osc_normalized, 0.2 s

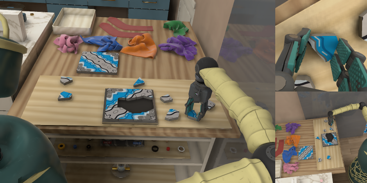R 800 -177 858, 1 0 -100, 3 100 0, 47. Base. Camera -63 -492 1615, 64 47 -60, 63 -77 6

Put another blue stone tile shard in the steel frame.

[0.001, -0.001, 0.005, 0.000, 0.000, 0.000, 0.31, 0.000, 0.000, 0.000]
